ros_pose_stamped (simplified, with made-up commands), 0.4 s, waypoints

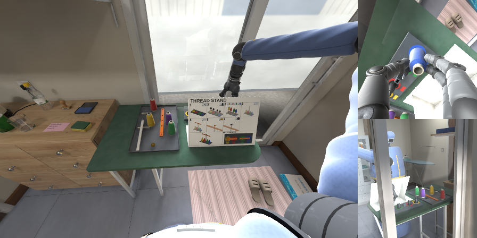R 791 -515 113, -1 1 -100, -93 -37 1, 34, tips 0 -29 176, 15 26 178, -15 28 178. Base. Camera 138 -24 638, 72 -14 -68, -19 -98 0
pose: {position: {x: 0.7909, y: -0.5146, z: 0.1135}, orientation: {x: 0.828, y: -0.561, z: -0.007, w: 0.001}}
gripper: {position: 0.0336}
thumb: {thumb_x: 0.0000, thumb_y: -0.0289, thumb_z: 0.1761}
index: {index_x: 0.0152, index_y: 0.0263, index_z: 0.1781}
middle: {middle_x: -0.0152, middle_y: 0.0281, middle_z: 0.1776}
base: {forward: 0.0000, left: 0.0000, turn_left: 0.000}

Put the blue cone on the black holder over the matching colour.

pose: {position: {x: 0.7907, y: -0.5149, z: 0.1135}, orientation: {x: 0.827, y: -0.561, z: -0.007, w: 0.000}}
gripper: {position: 0.0419}
thumb: {thumb_x: 0.0000, thumb_y: -0.0340, thumb_z: 0.1763}
index: {index_x: 0.0152, index_y: 0.0309, index_z: 0.1783}
middle: {middle_x: -0.0152, middle_y: 0.0327, middle_z: 0.1778}
